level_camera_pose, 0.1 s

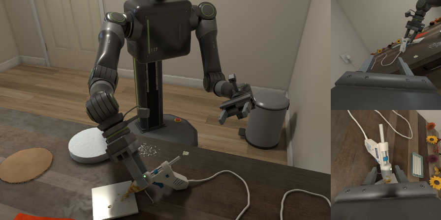R -59 511 489, 50 73 -47, -8 -50 -86, 52. L 207 477 715, -39 -11 -92, -80 53 27, 68. Camera 566, -1 53 85, 100 1 0
R485628372550573453492450414052 L552619429461489408420553527068

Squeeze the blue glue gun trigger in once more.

R483625374550573453492450414052
